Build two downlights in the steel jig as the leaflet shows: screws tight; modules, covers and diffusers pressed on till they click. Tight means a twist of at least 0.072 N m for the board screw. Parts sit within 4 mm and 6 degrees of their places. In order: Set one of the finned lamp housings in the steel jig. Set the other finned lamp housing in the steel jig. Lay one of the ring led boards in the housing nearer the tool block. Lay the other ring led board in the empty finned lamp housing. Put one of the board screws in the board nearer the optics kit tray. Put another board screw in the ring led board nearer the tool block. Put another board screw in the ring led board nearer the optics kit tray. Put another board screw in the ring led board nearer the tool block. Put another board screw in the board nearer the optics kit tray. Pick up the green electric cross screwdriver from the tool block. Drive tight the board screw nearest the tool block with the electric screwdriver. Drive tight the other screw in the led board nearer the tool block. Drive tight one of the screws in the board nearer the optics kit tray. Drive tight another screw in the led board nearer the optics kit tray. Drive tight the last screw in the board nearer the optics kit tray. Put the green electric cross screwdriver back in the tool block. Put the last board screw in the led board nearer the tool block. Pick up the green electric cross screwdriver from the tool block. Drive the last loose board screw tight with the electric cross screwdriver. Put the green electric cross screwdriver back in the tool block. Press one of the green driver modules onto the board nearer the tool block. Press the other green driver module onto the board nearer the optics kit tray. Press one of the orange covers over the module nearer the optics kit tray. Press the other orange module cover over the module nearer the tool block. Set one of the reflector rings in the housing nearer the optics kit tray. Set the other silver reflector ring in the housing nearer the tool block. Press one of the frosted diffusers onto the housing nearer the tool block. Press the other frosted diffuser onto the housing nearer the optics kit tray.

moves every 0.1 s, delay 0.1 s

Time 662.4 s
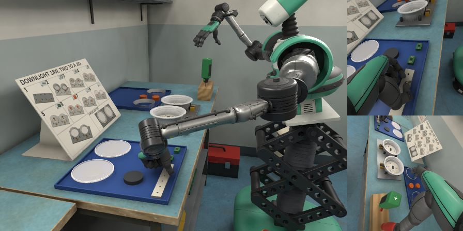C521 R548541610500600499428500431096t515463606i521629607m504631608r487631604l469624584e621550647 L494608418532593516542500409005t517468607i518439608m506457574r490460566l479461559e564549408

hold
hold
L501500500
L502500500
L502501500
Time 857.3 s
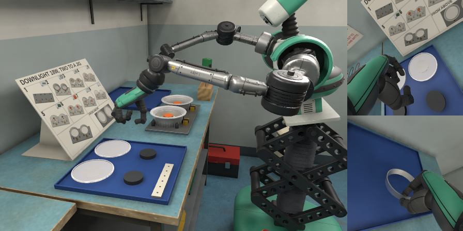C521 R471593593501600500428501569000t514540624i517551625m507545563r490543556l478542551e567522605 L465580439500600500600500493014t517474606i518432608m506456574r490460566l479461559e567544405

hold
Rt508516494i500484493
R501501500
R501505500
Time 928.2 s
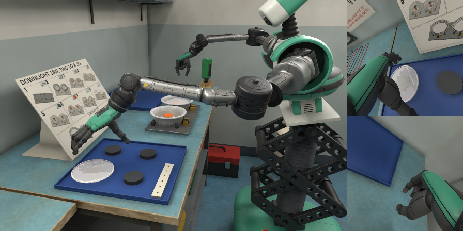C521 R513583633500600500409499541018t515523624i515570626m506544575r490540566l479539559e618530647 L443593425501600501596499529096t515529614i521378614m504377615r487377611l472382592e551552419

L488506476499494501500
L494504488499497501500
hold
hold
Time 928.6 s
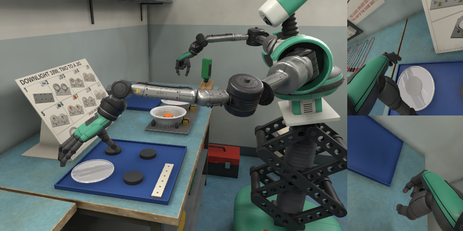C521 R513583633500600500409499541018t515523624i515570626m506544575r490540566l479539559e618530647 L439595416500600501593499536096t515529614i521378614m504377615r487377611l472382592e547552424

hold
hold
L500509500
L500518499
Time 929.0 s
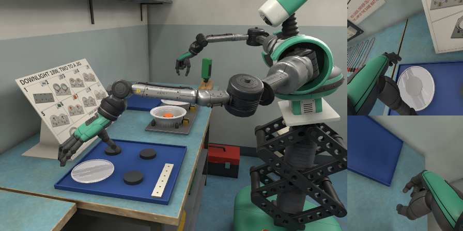C521 R513582633500600500409499541018t515523624i515570626m506544575r490540566l479539559e618530647 L439595417500600500593500536096t515529614i521378614m504377615r487377611l472382592e547552424

L500522499
L500519499
L500516500
L500512501
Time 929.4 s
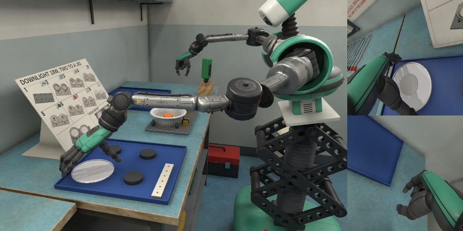C521 R513583633500600500409499541018t515523624i515570626m506544575r490540566l479539559e618530647 L439603416500600500593500536096t515529614i521378614m504377615r487377611l472382592e547555425

L500507500
hold
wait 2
Lt500495503i500506504m500506504r500505504l500505505
hold
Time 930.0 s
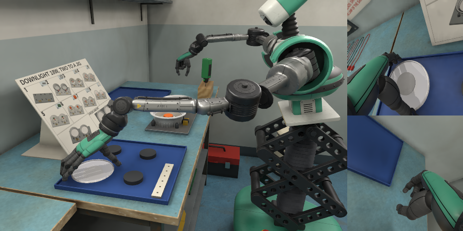C521 R513583633500600500409499541018t515523624i515570626m506544575r490540566l479539559e618530647 L439607416500600500593500536096t515529614i521378614m504377615r487377611l472382592e547556426

Lr500506504l500505505
Lt500498501i500505503m500505503r500506504l500505504
Li500505503m500505503r500506504l500508506
Lt500498501i500505503m500505503r500506503l500504503
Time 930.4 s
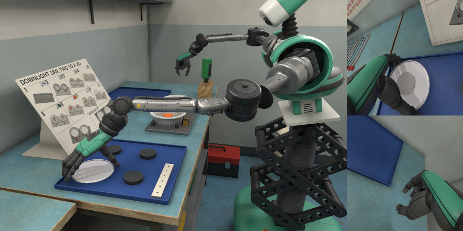C521 R513583633500600500409499541018t515523624i515570626m506544575r490540566l479539559e618530647 L439607416500600500593500536096t515524617i521384618m504384619r487383616l472389598e547556426

Lt500496502i500504503m500505503r500506503l500506504
Lt500495503i500504503m500504503r500506503l500504502
Lt500500499i500499500m500505503
Lt500498500i500504501m500501500r500505501l500501500
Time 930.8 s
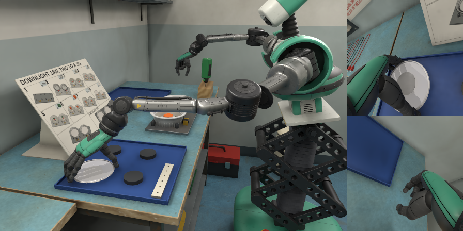C521 R513583633500600500409499541018t515523624i515570626m506544575r490540566l479539559e618530647 L439607416500600500593500536096t515522618i521388621m504389623r487390620l472395602e547556426

Lt500493502i500506502
Lt500488505i500508503m500502500r500502500l500499500
Lt499486505i500508503m500503500r500503501
Lt499488504m500504501
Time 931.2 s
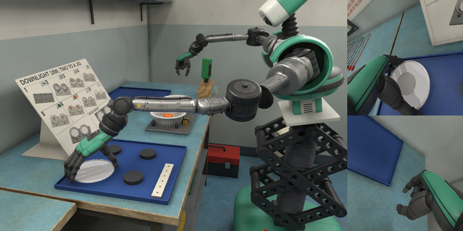C521 R513583633500600500409499541018t515523624i515570626m506544575r490540566l479539559e618530647 L439607416500600500593500536096t516520619i521388621m504389623r487393621l472397603e547556426

Lt498490503i500511504r501505502
Lm501506501r501502501
Lt497491502
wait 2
L500500500t498491502i499511504m500505501r501504501
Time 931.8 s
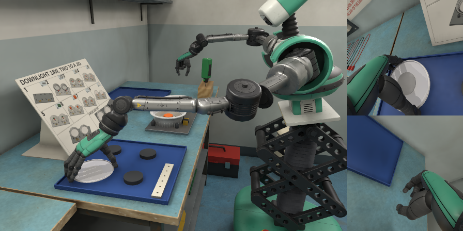C521 R513583633499600500409499541018t515523624i515570626m506544575r490540566l479539559e618530647 L439606416500600500593500536096t515518620i522387621m504389623r487392621l472397603e547556426

L500498500
L500495500
L500493500
L500494500t498492501
hold
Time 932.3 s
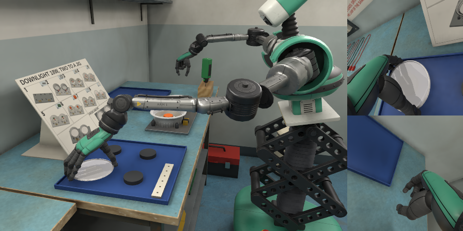C521 R513583633500600500409499541018t515523624i515570626m506544575r490540566l479539559e618530647 L439605416500600500593500536096t515518620i521387621m504389623r488392621l472397603e547555425

hold
hold
L503491504499502500500
L507482510499504501500
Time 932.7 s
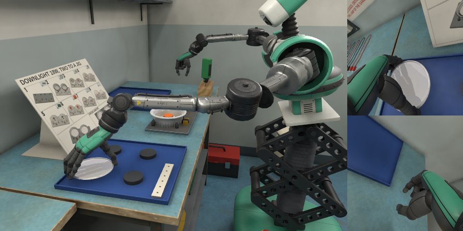C521 R513583633500600500409499541018t515523624i515570626m506544575r490540566l479539559e618530647 L439604416500600500593500536096t515518620i521387621m504389623r488392621l472397603e547555425

R501499500 L516480522498508501500t497493502i499512504
L526485533496512501500e522494473
L532487541495515501500
L534489545496516500500
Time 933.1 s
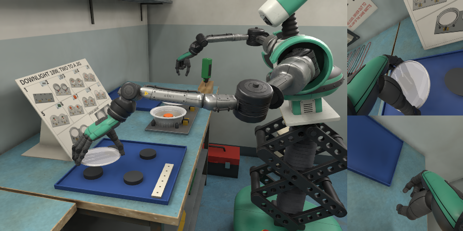C521 R513582633500600500409499541018t515523624i515570626m506544575r490540566l479539559e618530647 L445597425498600496597503526096t515519620i521388621m504389623r488392621l472397603e554554417

L534489547496516500500
L533489547495516500500
L532489547495517500500
L531490547496517500500
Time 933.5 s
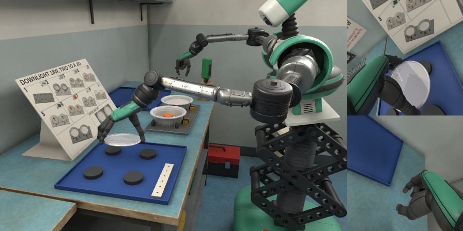C521 R513582633500600500409499541018t515523624i515570626m506544575r490540566l479539559e618530647 L459593443495599489600506503096t514519620i521388621m504390623r488393621l472397603e562551410

L530491548496517500500t499492502
L529491550495516500500
L527491551495516500500e493499505
L526492551495517501500
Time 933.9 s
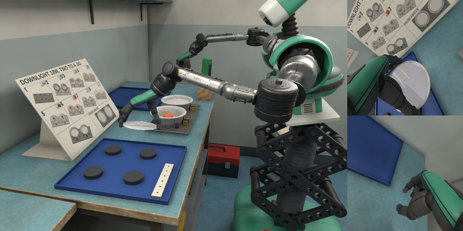C521 R513582633500600500409499541018t515523624i515570626m506544575r490540566l479539559e618530647 L470589460491598484598506481096t514519620i521388621m504390623r488393621l472397603e563551409

L525493551495517501500
L525495552496516500500
L524495553496516500500
L523495552495516501500
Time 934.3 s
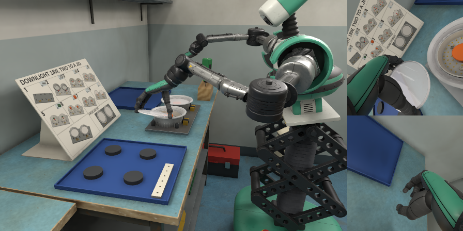C521 R513582633500600500409499541018t515523624i515570626m506544575r490540566l479539559e618530647 L482586484484597479590505456096t515519620i521388621m504390623r488393621l472397603e558552413

L522495550495516501500t500492502i498511504m501505501r500504501e478503524
L520496547496515501500
L517499539497512501500
L513502529497509500500r501506502
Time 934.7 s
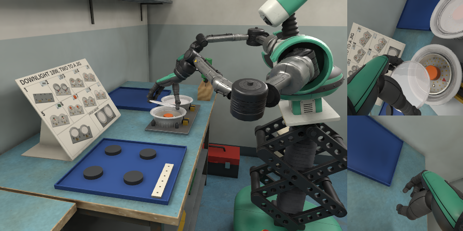C521 R513583633500600500409499541018t515523624i515570626m506544575r490540566l479539559e618530647 L490584505478595477577502436096t516519620i521388621m504390623r487393621l472397603e549554422

L507502515499505500500
hold
hold
L500500500t497492502r501504501
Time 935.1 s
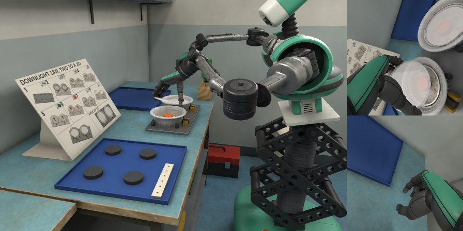C521 R513582633500600500409499541018t515523624i515570626m506544575r490540566l479539559e618530647 L494585513475594476572501430096t516519620i521388621m504390623r487394622l472397603e546556427

L500501500
L500506501
L500511501500500501500
L500513501
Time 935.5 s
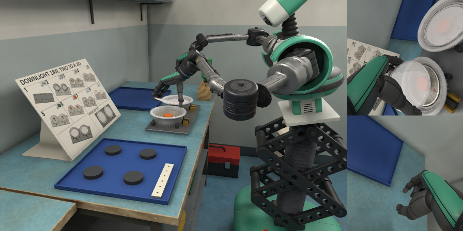C521 R513582633500600500409499541018t515523624i515570626m506544575r490540566l479539559e618530647 L494585513476594477572501430096t516519620i521388621m504390623r487394622l472397603e546556427

L500512500
L500510500t496492502i500511504
L500508500
hold
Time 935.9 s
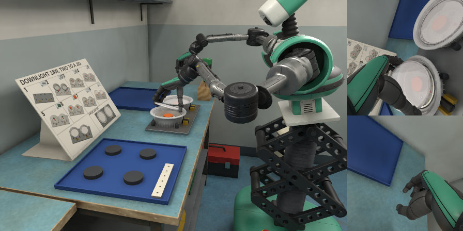C521 R513582633500600500409499541018t515523624i515570626m506544575r490540566l479539559e618530647 L493591514475594477572502430096t516519620i521388621m504390623r487394622l472397603e547558427

hold
hold
L500501500
L500503500
L501504500
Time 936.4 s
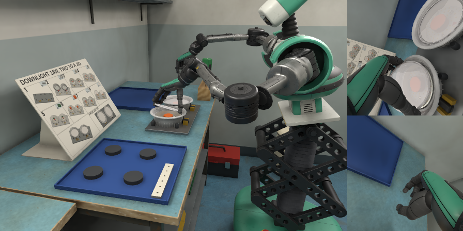C521 R513582633500600500409499541018t515523624i515570626m506544575r490540566l479539559e618530647 L493592514475594477572502430096t515519619i522388622m504390623r488394622l472397603e547559427

L501504499
L500504499
L500499500
L500499500
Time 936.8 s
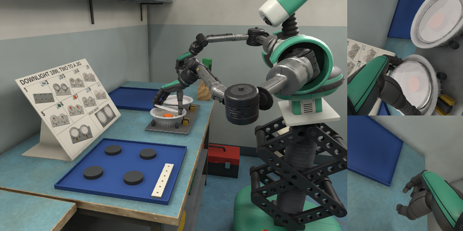C521 R513582633499600500409499541018t515523624i515570626m506544575r490540566l479539559e618530647 L494594514474594477572502430096t515519620i521388622m504390623r488393622l472397603e547559426

Lt499492502i499511503
hold
hold
hold
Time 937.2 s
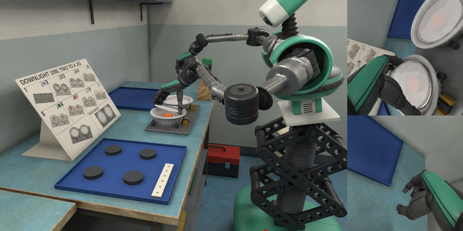C521 R513583633500600500409499541018t515523624i515570626m506544575r490540566l479539559e618530647 L493593514475594477572502430096t515519619i521389622m504390623r488393622l472397603e547559427

Lt499493502i499509503m500504501
Lt499497501i499504502m500502501r500502501
Lt500501500i500499500m500499500r500499500
Lt500501499i500499499m500499499r500499499l500499499
Lt500502499i500499499m500498499r500498499l500498499
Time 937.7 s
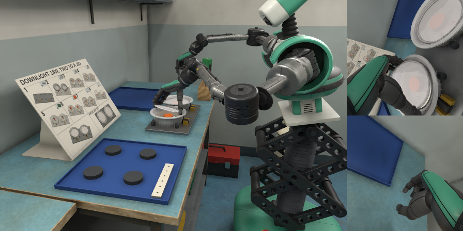C521 R513582633500600500409499541018t515523624i515570626m506544575r490540566l479539559e618530647 L494593514475594477572502430096t515520619i521387621m504389624r487393622l472397603e547559427

Lt499502498i500498498m500498498r500498498l500497498
Lt499503498i500496497m500496497r500496498l500495497
Lt501507495i500492494m500491493r501492494l500489492
Lt498505496r500491494l499486489
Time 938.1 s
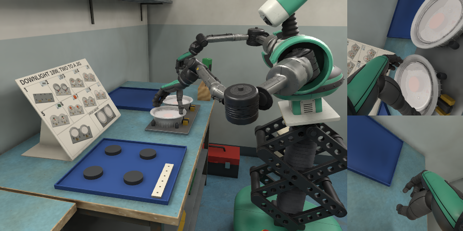C521 R513582633500600500409499541018t515523624i515570626m506544575r490540566l479539559e618530647 L494593514475594477572502430096t515524617i521384618m504386621r487389619l472395602e547559427

Li500496497r500490494
Lt500500499
L500499500r500496498
Lr500499499
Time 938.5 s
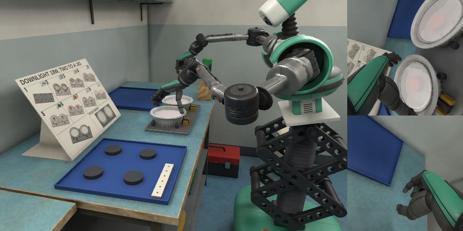C521 R513582633500600500409499541018t515523624i515570626m506544575r490540566l479539559e618530647 L493593514475594477572502430096t514527614i521379614m504379616r487378613l472384593e547559427

Lt501500500l500498498
L500499500
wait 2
L500497498505500495500t500499501i500501501m500501501r500501501l500502502
L499496497510500489500t500495504i500507505m500506505r500507505l500507506
L498495496513500486500t500488508i500512508m500512508r500512508l500512509
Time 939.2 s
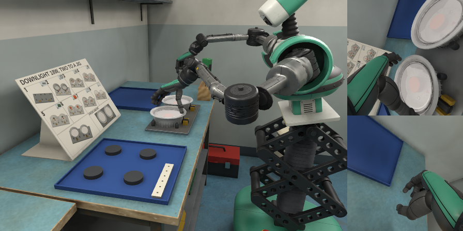C521 R513583633500600500409499541018t515523624i515570626m506544575r490540566l479539559e618530647 L494593514477595479572502430096t515527614i521379615m504379616r487378612l472384593e547559426

L498496497513500487500i500513508m500512508r500513508l500511508
L498498498511500489500i500513506m500513505r500513505l500509506
L499501498508499491500t500492503i500513504m500513503r500513502l500509505
L499503499505499495500t500489503i500511502m500512501r500511501l501508504
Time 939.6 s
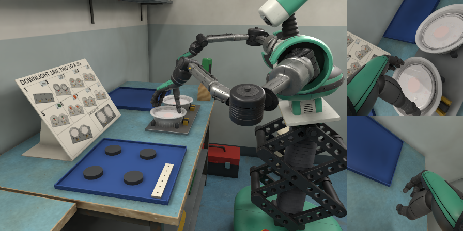C521 R513582633500600500409499541018t515523624i515570626m506544575r490540566l479539559e618530647 L493592513495600496572501430096t515516622i521393623m504392624r488392621l472396602e550558423

L500503500502500498500t500487502i500508501m500511500r500506500l501507503
L500504500i500506500m500505500r500505500l500502501
L500504500i500504500m500504500r500505500l500501501
L500504500t500498500i500501500m500501500l500501501
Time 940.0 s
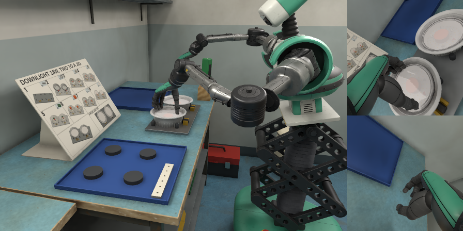C521 R513582633500600500409499541018t515523624i515570626m506544575r490540566l479539559e618530647 L493593513500600500572500431082t515503625i521405625m504406625r488403622l472405607e551559422

L500503500t500495501i500502500m500503500
Lt500497500i500501500m500501500
Lt500496500i500503500
Lt500493500i500504500m500502500
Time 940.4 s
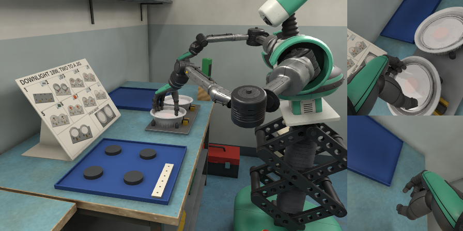C521 R513582633500600500409499541018t515523624i515570626m506544575r490540566l479539559e618530647 L493594513500600500572500431075t515498625i521408625m504408625r488407622l472406607e551559422

Lt500501500i500499500m499500500
L501500499i500498500
L501503499m500499500
L500505500
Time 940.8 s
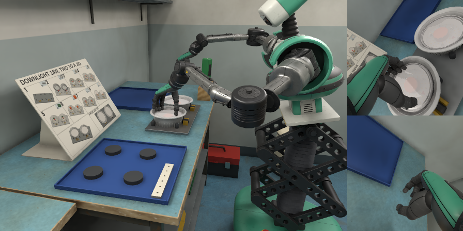C521 R513582633500600500409499541018t515523624i515570626m506544575r490540566l479539559e618530647 L493595513500600500572500431074t515497625i521408625m504408625r488407622l472406607e551559422

L500507500
L500509500
L501510500
L501511500m500498501
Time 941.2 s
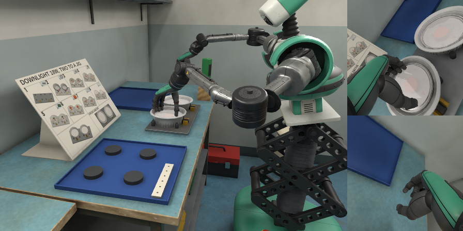C521 R513582633499600500409499541018t515523624i515570626m506544575r490540566l479539559e618530647 L493595513499600501572501431076t515499624i521408625m504409624r488407622l472406607e551560422

L501512499
Lm501497502
hold
Lt501499500m501496502
Lt501498500
hold
Lm500495501
L501513500
L501514500
